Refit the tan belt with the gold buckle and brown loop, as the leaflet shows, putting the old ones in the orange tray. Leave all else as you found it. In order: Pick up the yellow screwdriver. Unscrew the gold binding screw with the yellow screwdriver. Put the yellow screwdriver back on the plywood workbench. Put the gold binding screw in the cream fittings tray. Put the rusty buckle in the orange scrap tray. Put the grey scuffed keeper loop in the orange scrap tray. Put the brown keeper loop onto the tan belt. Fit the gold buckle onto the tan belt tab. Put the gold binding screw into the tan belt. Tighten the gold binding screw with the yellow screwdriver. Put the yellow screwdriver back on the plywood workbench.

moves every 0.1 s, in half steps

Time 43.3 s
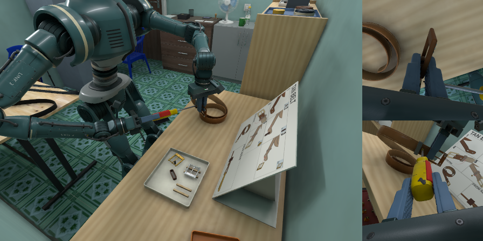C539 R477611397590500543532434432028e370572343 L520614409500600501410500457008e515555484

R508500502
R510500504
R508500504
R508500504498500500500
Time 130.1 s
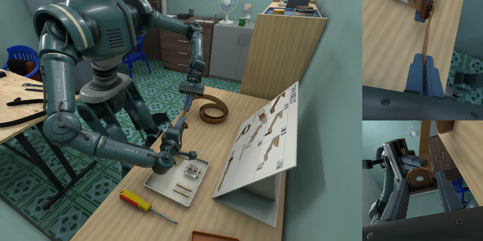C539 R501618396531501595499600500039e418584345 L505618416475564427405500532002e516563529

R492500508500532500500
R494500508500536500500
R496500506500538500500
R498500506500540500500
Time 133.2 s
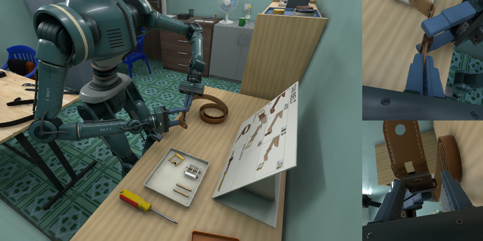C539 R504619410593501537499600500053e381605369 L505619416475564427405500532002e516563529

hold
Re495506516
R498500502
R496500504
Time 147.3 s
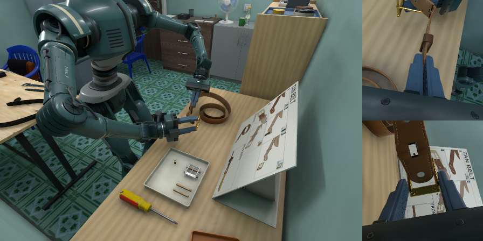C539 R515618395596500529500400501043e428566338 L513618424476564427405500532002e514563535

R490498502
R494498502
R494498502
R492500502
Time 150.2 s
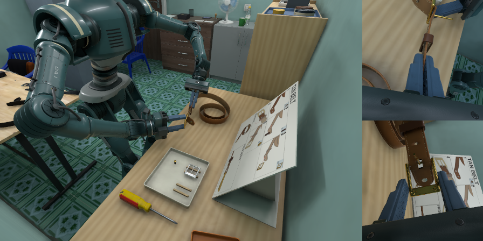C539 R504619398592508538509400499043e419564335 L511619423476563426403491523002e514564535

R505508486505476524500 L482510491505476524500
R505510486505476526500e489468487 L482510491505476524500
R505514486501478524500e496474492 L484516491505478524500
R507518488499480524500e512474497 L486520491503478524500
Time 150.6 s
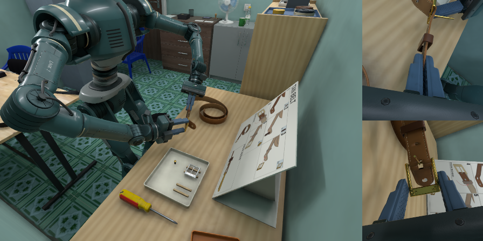C539 R505622395581524553528404500043e417557332 L507622421477561424404471506002e514565534

R507520488499480524500e520472499 L486522491501478522500
R504522490497480522500e530476503 L486524489499480520500
R504522490495484518500e534478505 L486524491499482518500
R504522492495488516500e530480505 L490524494499486514500
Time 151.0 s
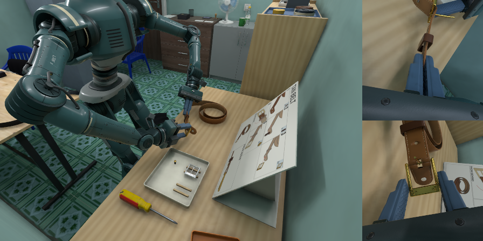C539 R506626393570536562541409507043e423552332 L505627419479558421409458493002e513568532

R502520496496492510500e520492505 L494522496500492510500
R500520498496494506500e512504505 L496522498500496506500
R500520500496496504500e508508504 L498520498500496502500
R500516500496498502510e508508504 L498518500
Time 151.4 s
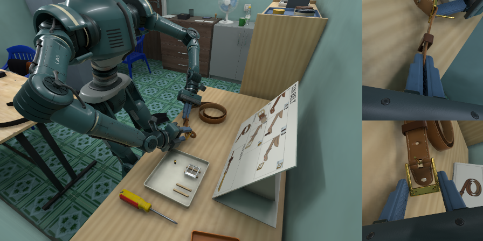C539 R506631392564542564545412513044e427551333 L504632419480557420412454489002e512571531

R500512500496500500505e504504502 L498512500500498502500
R500508500 L500508500
R500504500 L500504500
hold
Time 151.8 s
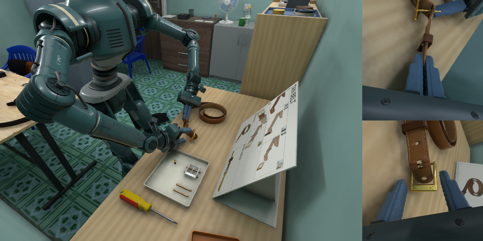C539 R506632392564543563545412514048e427552334 L504634419480557420412453488002e512572531

R498502498 L500502500500500494500
R498500496 L500504502503500488500
R498500494 L502504504503500482500
R500500494 L500504504503500478500e496504506
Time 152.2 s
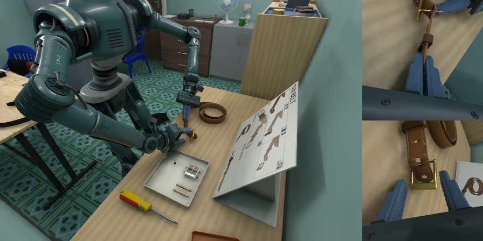C539 R506632391564543563546412514048e427552334 L504635419486560421408463488002e514569530

R500500492 L500504504503502474500
R500498492 L502506506503500470500
R500498492 L504506504503500466500
R498498490 L504504504503500466500
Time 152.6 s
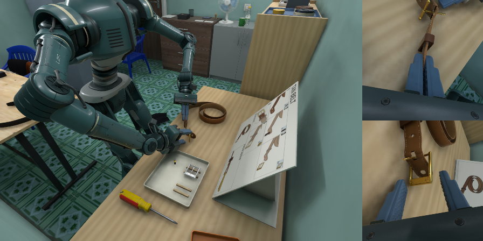C539 R506632389564543563545412514048e427551334 L504636420500564423402486488002e508577534

R496494490 L504502504503500470500
R494490492 L504502504503498478500
R488482493 L502502502501498488500
R482474491 L500500500500500494500
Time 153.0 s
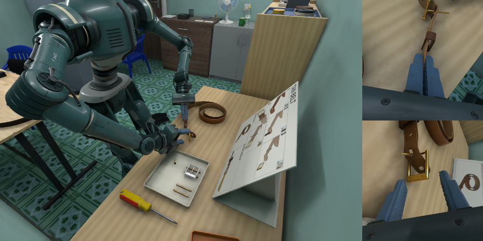C539 R504629387565543563545412514048e425549333 L505636421510564424401500487002e503583536

R478462493
R478450495500500502500
R480450495500508506492
R488462495501520512500
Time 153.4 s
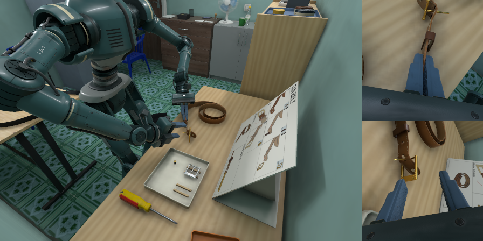C539 R500620386565545561548413513048e417541330 L505636421510564424401500487002e503583536

R496474498501526516500
R502490498501524514500
R502500498502520510500
R502504500502516510500
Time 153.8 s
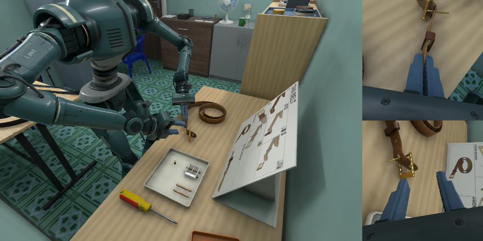C539 R500617386571552548559419501040e408545329 L505636421510564424401500487002e503583536

R502502500502516510500
R504502498502516510500
R502502496502518510500
R506500496501522512500
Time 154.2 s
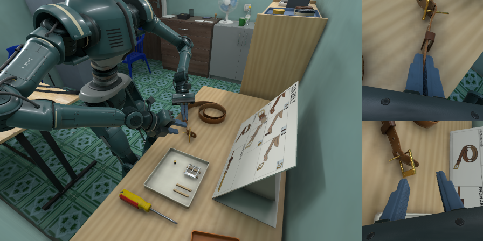C539 R500618386572557540565424492040e401555330 L505636421510564424401500487002e503583536

R508504496505538520500
R510506496509554526500
R510506494511564528500
R510504494513570531500
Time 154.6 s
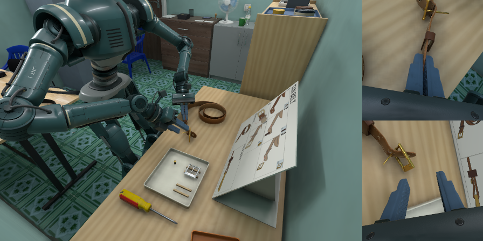C539 R502619385571568518569438464040e402565333 L505636421510564424401500487002e503583536

R508506496517570531500
R506508498519572529500e567534523
R506508498517574527500e573528525
R506506500519574527500e571530531
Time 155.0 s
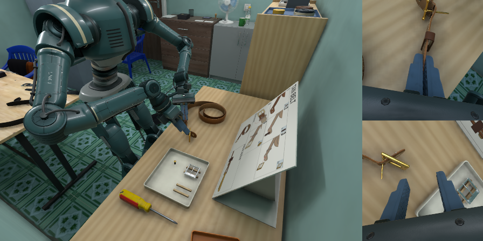C539 R504620384557582493549459423040e416573338 L504636421510564424401500487002e503583536

R504506502521574525500
R502506502521576523500
R502504504521576521500
R502504506523576519500
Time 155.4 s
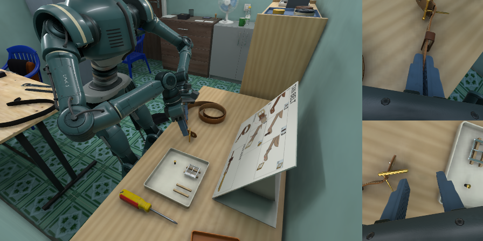C539 R505621385534592482503480402040e429580346 L505636421510564424401500487002e503583536

R504506506523576517500
R504506508523576517500e539504524
R504504510523578515500e535496520
R506502510523578513500e527492513
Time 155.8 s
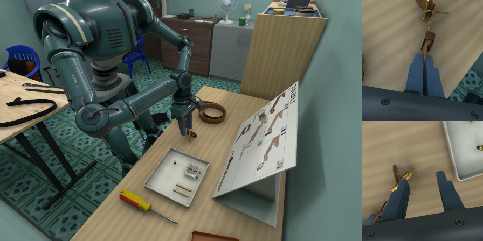C539 R506622387509599489442496419040e437582352 L505636421510564424401500487002e504583536

R505502512524578511500e519498513
R507502512524578511500e513508515
R509502512526576511500e508502506
R510502510524570509500e502500502
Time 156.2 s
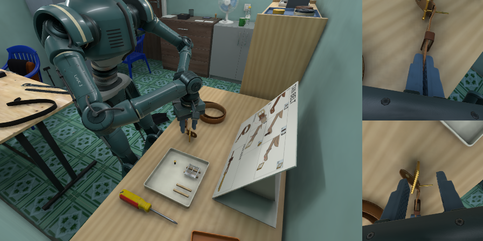C539 R507623389499600504409501458040e441582355 L504636421510564424401500487002e504583536

R508500506518554507500
R504502506512534503500
R502500504504516500500
R500500500500506500500
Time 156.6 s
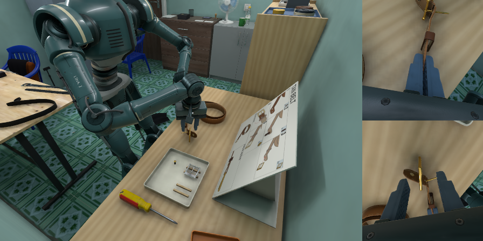C539 R508623391499599514401501487040e440583355 L505636421510564424401500487002e504583536

hold
hold
R500508500500506500496
R502516500500514500500
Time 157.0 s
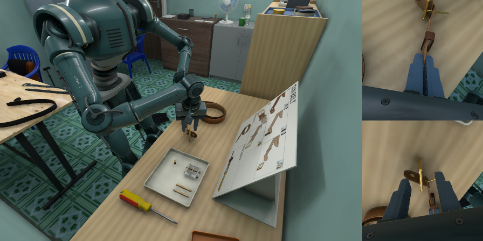C539 R508624391499599514400501491036e440584355 L505636421510564424401500487002e504583536

R502526498500522500496
R502532496500526500500
R500532498500518500496
R502528500500510500500
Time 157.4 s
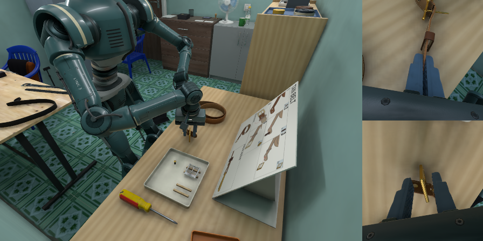C539 R509631390501599514400501506028e438587356 L505636421510564424401500487002e504583536

R500520500500504500496
R500512500
hold
hold
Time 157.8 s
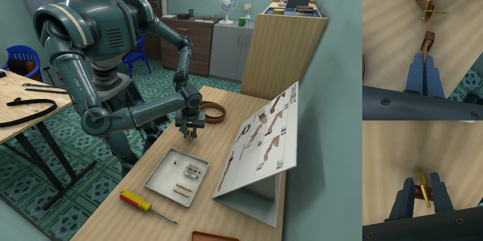C539 R509633390502599514400501507024e437588357 L505636421510564424401500487002e504583536

R500500500500500500496
hold
R500500500500500500496
hold
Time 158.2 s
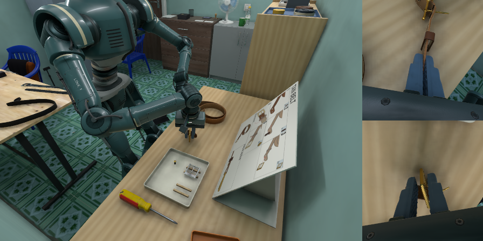C539 R509633390502599514400501507016e437588357 L505636421510564424401500487002e504583536

R500500500500500500496
hold
R500500500500500500497
hold
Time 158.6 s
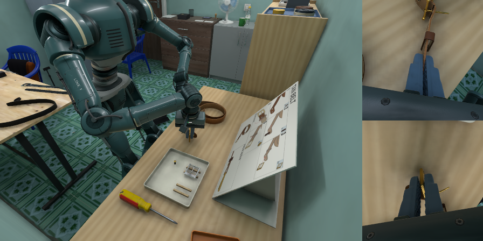C539 R509633390502599514400501507008e437588357 L505636421510564424401500487002e504583536

R500500500500500500497
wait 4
R500500500500500500506
R500500500500498500500
R498500500500496500500
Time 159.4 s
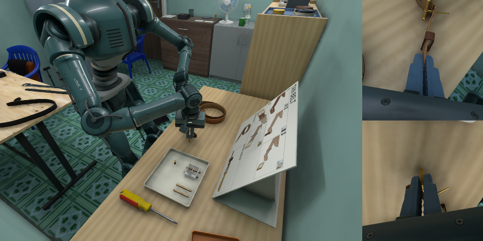C539 R509633390501599514400501507005e437588357 L505636421510564424401500487002e504583536

R496500500500492500500
R494498500500488500500
R494498500500486500525
R496500500500490500500
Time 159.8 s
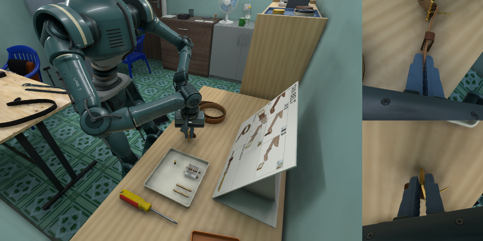C539 R508633390501599514400501500009e437587356 L505636421510564424401500487002e504583536

hold
R500500500500498500500
R500502502500498500500
R502506504500496500500
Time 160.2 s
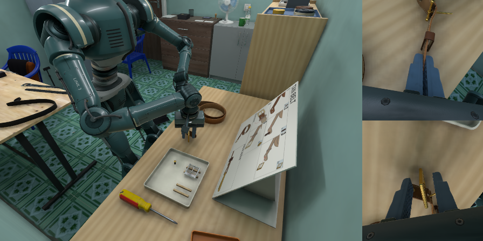C539 R507633390500599514400501496030e437587356 L505636421510564424401500487002e504583536

R504510508500492500500
R503508514
R501506518500496500500
R499504522
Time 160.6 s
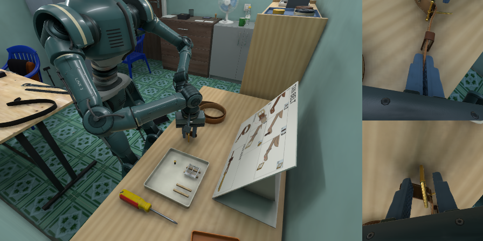C539 R508635393499599514400501491030e438588358 L505636421510564424401500487002e504583536

R497502524
R497500524
R497500524
R499500524
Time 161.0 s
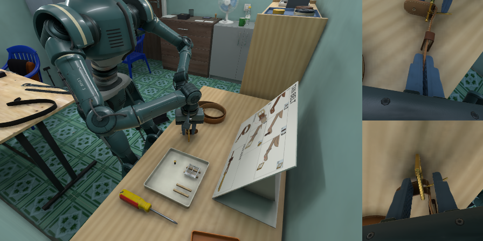C539 R507635398499599514400501491030e439589360 L505636421510564424401500487002e504583536

R499500524
R497500526
R497500526
R499500524
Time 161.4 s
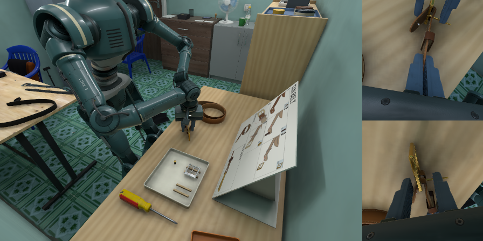C539 R507635404499599514400501491030e440590362 L505636421510564424401500487002e504583536

R499500522
R497500518
R499500512
R500500506
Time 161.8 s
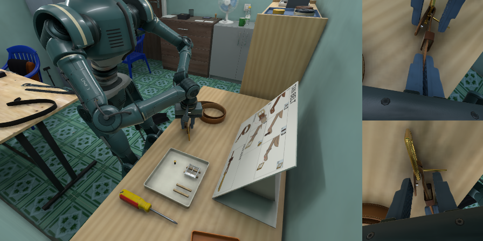C539 R507635407499599514400501491030e441590364 L505636421510564424401500487002e503583536

hold
hold
R500500500500500500496
hold
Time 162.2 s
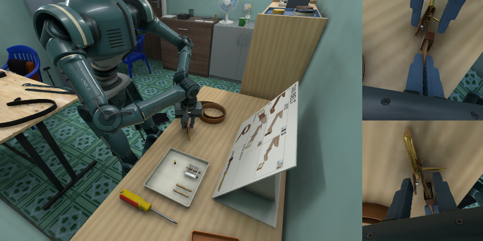C539 R507635408499599514400501491027e441591364 L505636421510564424401500487002e503583536

R500500500500500500496
hold
R500500500500500500496
hold
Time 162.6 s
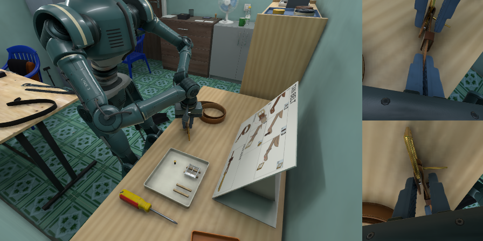C539 R507635408499599514400501491019e441591364 L505636421510564424401500487002e503583536

R500500500500500500496
hold
R500500500500500500496
hold
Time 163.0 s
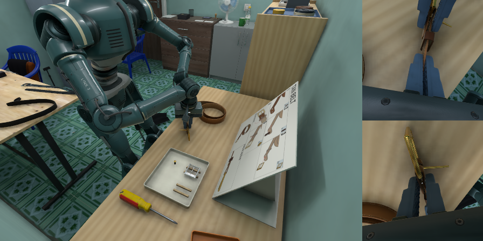C539 R507635408499599514400501491011e441591364 L505636421510564424401500487002e503583536

R500500500500500500497
hold
R500500500500500500497
hold
